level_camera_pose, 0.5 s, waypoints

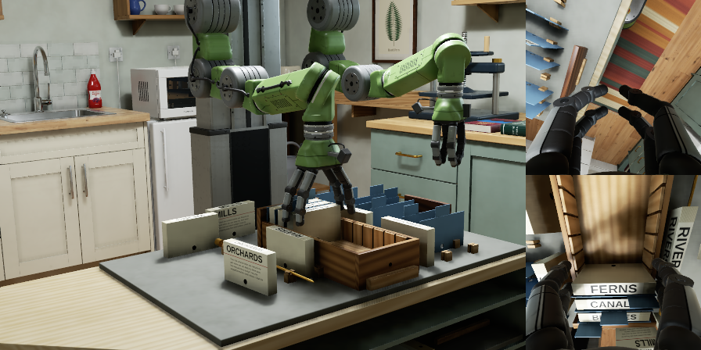R 106 339 1366, 0 100 -1, -82 0 -58, 117, tips 18 -69 148, 18 65 149, -18 71 147, -18 -70 147. L 439 289 1648, 0 100 -1, 52 1 85, 15, tips 18 15 146, 18 -16 146, -18 -16 147, -18 16 147. Base. Camera 446, -1 19 98, 100 3 0
R526585591500600499418500442117t500500500i500500500m500500500r500500500 L610572662500600499552501585015t500500500i500500500m500500500r500500500 B500500500

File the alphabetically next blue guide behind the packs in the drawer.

R526585591500600499418500442126t500495499i500510497m500504499r500496499 L588575649498600500600502491016t500501501i500500501
